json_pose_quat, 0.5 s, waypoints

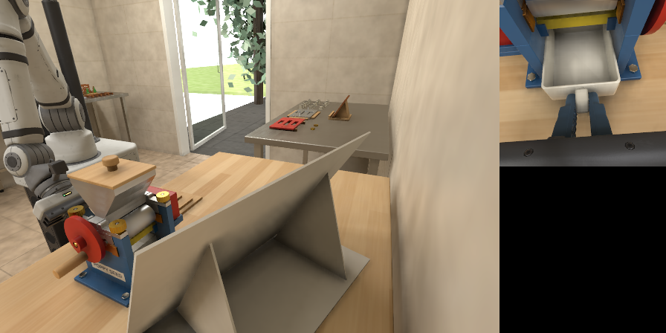R 514 -268 884, 71 -1 -70, -2 -100 0, 14. Base. Camera 1023 -554 1245, -39 83 -39, 91 41 -2
{"arm": {"position": [0.514, -0.268, 0.884], "rotation": [0.001, 0.923, -0.009, 0.386], "gripper": 0.014}, "base": [0.000, 0.000, 0.000]}

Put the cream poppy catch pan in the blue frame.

{"arm": {"position": [0.549, -0.269, 0.882], "rotation": [0.001, 0.921, -0.009, 0.389], "gripper": 0.000}}
